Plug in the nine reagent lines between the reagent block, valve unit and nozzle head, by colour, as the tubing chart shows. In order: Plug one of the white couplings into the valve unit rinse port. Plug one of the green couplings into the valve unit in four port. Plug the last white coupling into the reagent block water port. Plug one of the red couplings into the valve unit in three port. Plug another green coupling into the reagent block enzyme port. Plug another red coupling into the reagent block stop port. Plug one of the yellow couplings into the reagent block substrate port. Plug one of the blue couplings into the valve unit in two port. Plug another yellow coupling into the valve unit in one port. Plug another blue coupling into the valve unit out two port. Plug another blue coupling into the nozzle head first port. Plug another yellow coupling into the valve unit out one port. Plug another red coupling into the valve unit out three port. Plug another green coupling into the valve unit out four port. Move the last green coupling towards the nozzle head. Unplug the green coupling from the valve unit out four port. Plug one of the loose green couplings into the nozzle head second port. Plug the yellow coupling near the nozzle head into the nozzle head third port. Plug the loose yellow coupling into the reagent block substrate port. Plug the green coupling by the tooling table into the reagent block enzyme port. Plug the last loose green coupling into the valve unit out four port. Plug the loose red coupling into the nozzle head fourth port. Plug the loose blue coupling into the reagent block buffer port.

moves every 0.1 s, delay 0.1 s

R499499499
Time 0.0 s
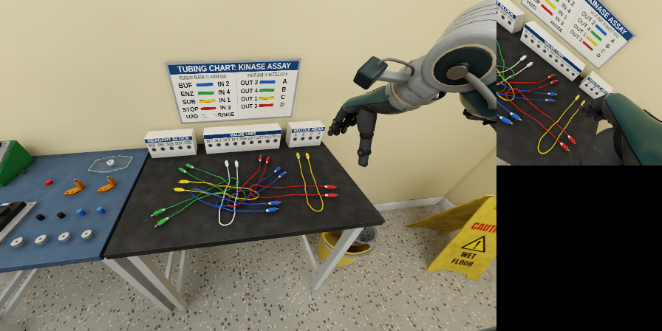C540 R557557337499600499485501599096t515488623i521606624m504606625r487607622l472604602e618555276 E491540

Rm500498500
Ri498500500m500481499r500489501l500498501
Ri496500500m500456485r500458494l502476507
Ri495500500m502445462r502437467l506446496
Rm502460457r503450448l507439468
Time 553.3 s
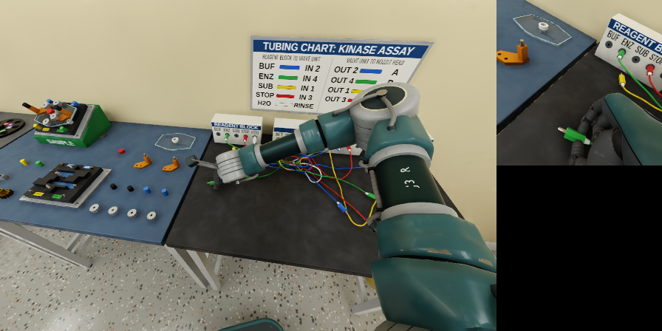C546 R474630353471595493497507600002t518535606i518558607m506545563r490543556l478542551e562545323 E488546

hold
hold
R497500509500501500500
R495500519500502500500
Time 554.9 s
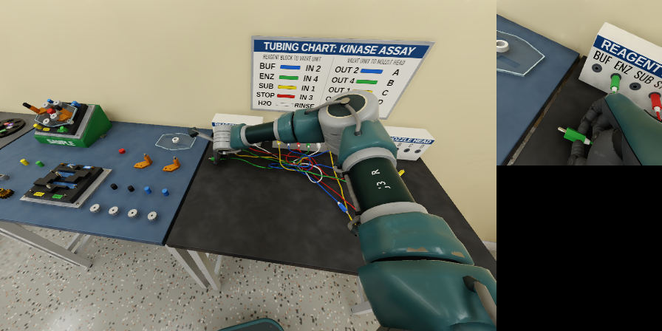C546 R471631387470595498515507599002t518535606i518558607m506545563r490543556l478542551e548550326 E488546

R501500512500503500500e491503501
R500500503e498503500
R500499499501500500500t501510496i502491496l501500500e499501500
Re499501500
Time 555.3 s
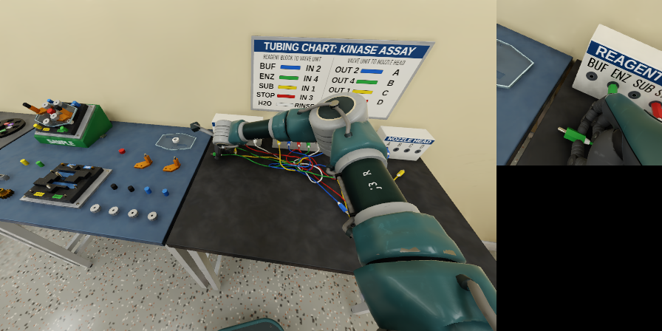C546 R471632391470595499518507598002t518535606i518558607m506545563r490543556l478542551e546551326 E488546

hold
hold
R497499499
R495499499
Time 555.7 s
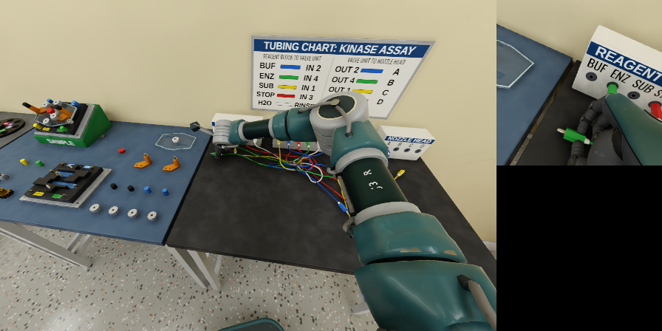C546 R471631391470595499518506598002t518535606i519558607m506545563r490543556l478542551e545550326 E488546

R494500499
R494500500
R494499500
R493499500
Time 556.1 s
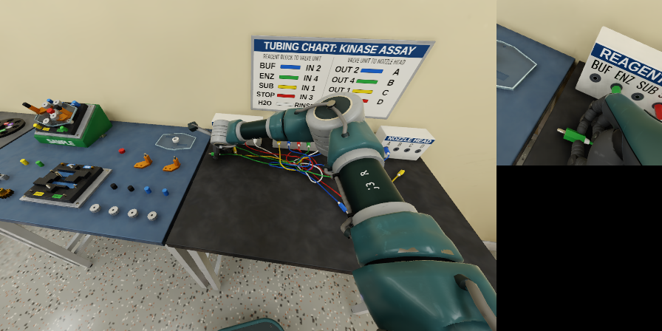C546 R469631392470595499518507598002t518535607i519558607m506545563r490543556l478542551e543551326 E488546

R493499499
R493499499
R494499500
R494500500
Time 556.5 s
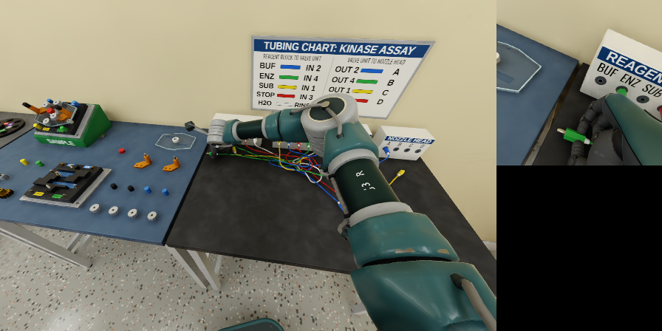C546 R466631392470595499518507598002t517535607i519558607m506545563r490543556l478542551e541552326 E488546

R493500499
R493500499
R494499500
R494499500
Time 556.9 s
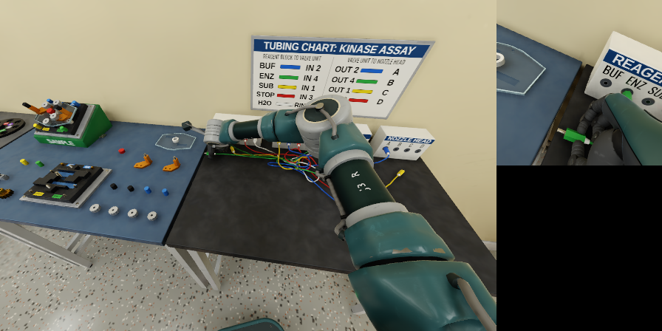C546 R464631392470595499518507598002t517535606i519558607m506545563r490543556l478542551e539552326 E488546

R494500499
Rt502511494i501490495
Rt502513493i501488494
Rt502515491i502486492
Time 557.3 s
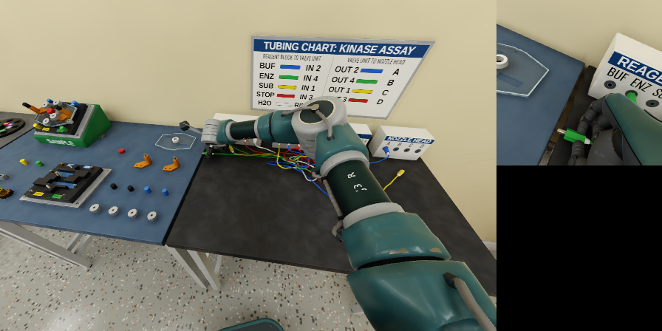C546 R462632393470595499518507598002t517535606i519558607m506545563r490543556l478542551e537553326 E488546

Rt503518489i504484490
R500499499501500500500t503519488i504483489
R503501498503500498500t503521487i504481488
R506502497505500497500
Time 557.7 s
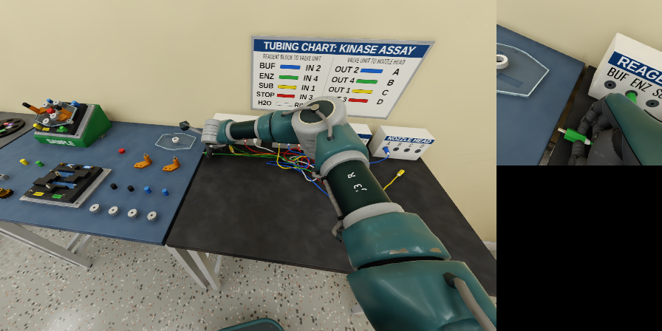C546 R463631393470595500518506598001t517535606i518557607m506545563r490543556l478542551e538552326 E488546

R507503497506500497500t503519488i504483489
R508503498506500497500t502515491i503486492
R505502498504500498500t502510495i502490495m500500499r499500499l500501499
Ri502491495
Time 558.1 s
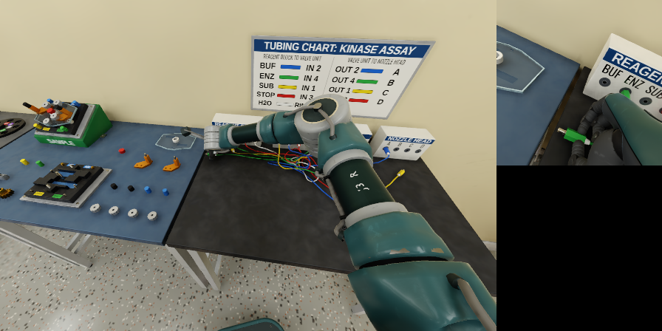C546 R466633392474596508518497598001t517535606i518557607m506545563r490543556l478542551e539552326 E488546

Rt501510495
Rl500500501
Rt501508496i501493496m500500501
Rt500503499i500497499m500500501l501500500
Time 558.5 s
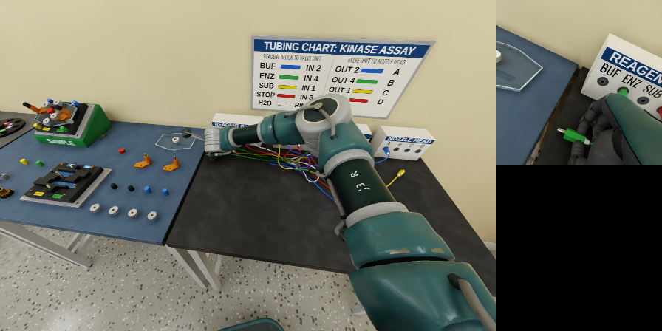C546 R466633392475596508518496598002t517535606i519557607m506545562r489543555l477542550e539552326 E488546

Rt500499500i500501500m500500499l500500499
Rt500499500i500501500m500500499
Rt501498500i500502500
Rt501498500i500502500
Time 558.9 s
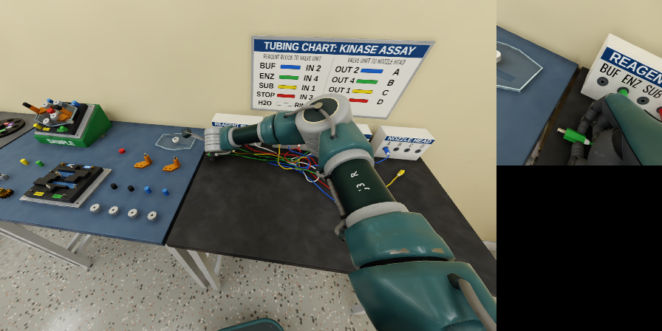C546 R466633392475596508518496598004t517533607i519559608m506545561r489543555l477542550e539552326 E488546

Rt500495501i499505500m500499503r500499502l501500501
Rt500496500m500498507r501498506l501498505
Rt500498500m500499508r500499505l501497506
Rt500500499m500499507r500500505l501499503
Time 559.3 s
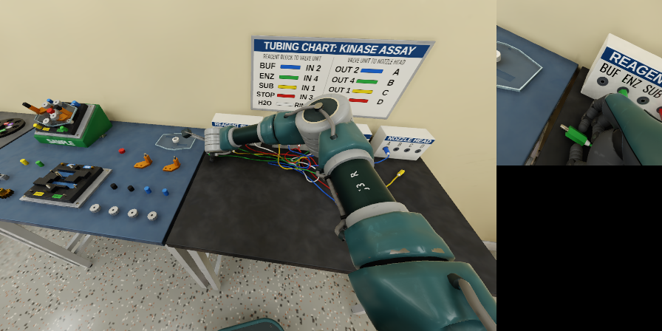C546 R466633392475596508518496598010t518529607i518564608m506543566r490542559l478541553e539552326 E488546

Rm500500506r500499505l501498503
Rl501499503
R500498498r500499503
R500493498r500500502
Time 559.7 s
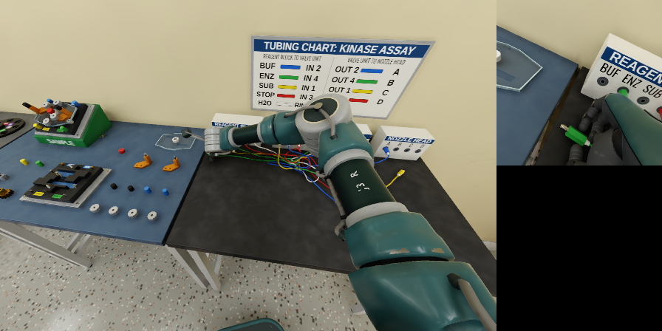C546 R466633392475596508518496598010t518529606i518565608m506543573r490541564l479539557e540552326 E488546

R499485498m500500501l500500502
R499477496r500500501
R500472492500501499500
R504468487499502500500
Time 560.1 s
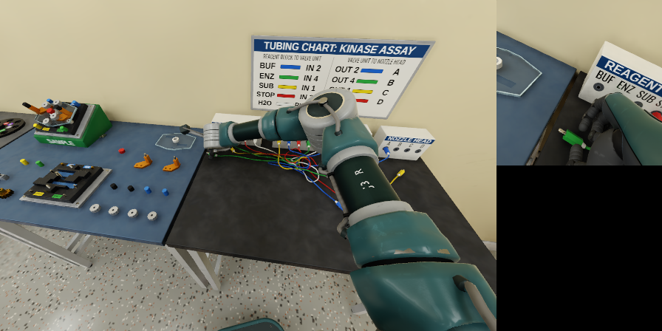C546 R466626391475596508518496598010t518529606i518565608m506543574r490541566l478539559e542546325 E488546

R508467482498503500500
R511471482497503500500
R509478485498503500500
R504488492
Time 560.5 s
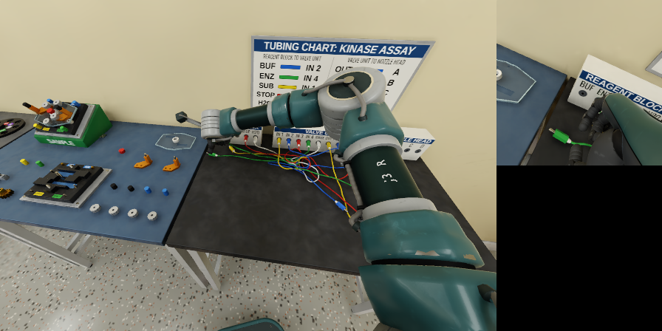C546 R470613385475596507522499597010t518529606i518565608m506543574r490540566l478539559e548538324 E488546

hold
R499500499
hold
R502499498499502500500
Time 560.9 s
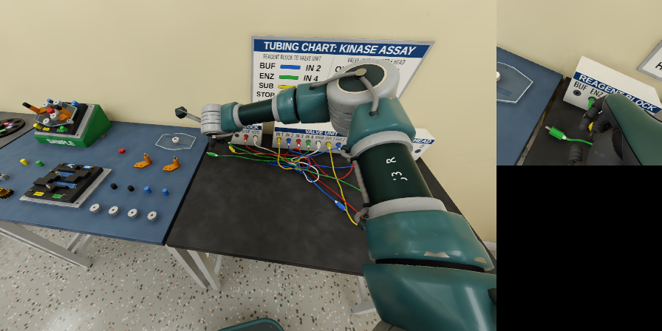C546 R470612384475597507523499597010t518529606i518565608m506543574r490540566l478539559e549537324 E488546

R511497495499509500500
R521494492500517500500e505492498
R533492489500527500500e506489497
R542491487500535501500e509489496
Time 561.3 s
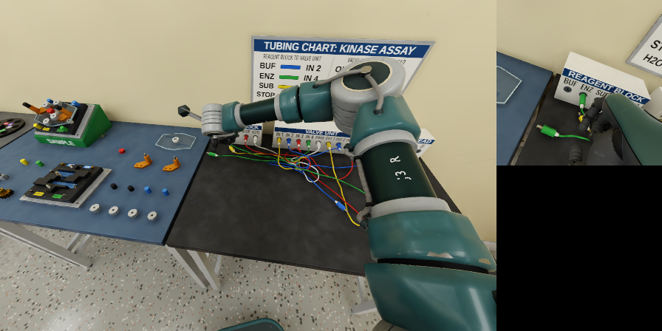C546 R477610382476596510540500592010t518529606i518565608m506543574r490540566l478539559e551534323 E488546

R548491485500539501500e510491496
R551492484500541500500
R551494484499542500500
R550496484499542501500
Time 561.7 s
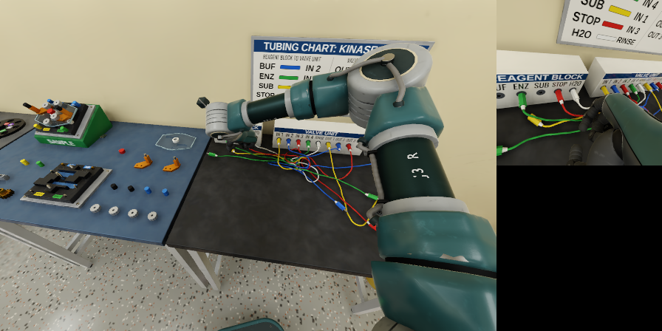C546 R498607376484596523583501555010t518529606i518565608m506543574r490540566l478539559e556531321 E488546

R550498485500542501500
R551499485500543500500
R551500484500543500500
R550501484500542500500e518507497
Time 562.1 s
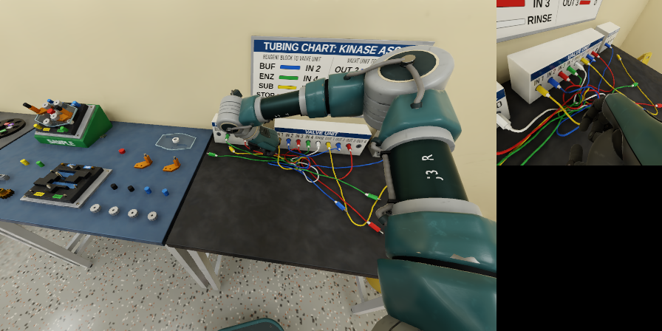C546 R520606370498596528600503497010t518529606i518565608m506543574r490540566l478539559e563533320 E488546

R550503485500542500500e520508496
R551504485500543500500e522509495
R551506485500543500500e525511493
R550507486501542500500e527512491
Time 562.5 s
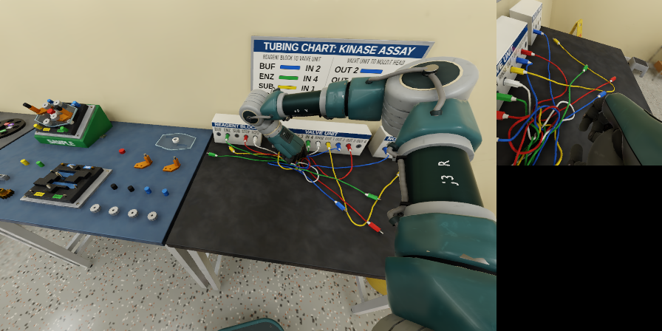C546 R542608364514596525579504439010t518529606i518565608m506543574r490540566l478539559e573536317 E488546

R550509486501542500500e528514490
R550510486501542500500e529514488
R550511486501541500500e528514487
R550512486501541499500
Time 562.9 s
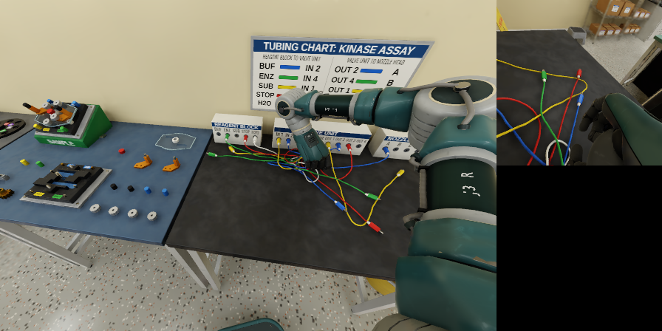C546 R564612358526596513529505404010t518529606i518565608m506543574r490540566l478539559e586541312 E488546

R549513486501540499500
R547514487501538499500
R543515488501535499500
R539514489500532499500
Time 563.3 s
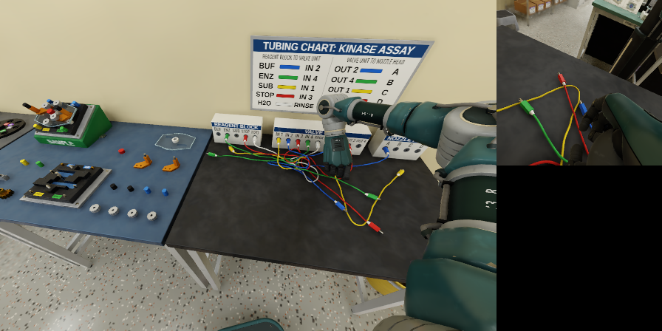C546 R585618353531595497472506404010t518529606i518565608m506543574r490540566l478539559e596547305 E488546

R531511491500526500500
R521508493501518500500
R510503496501509499500
R503500498
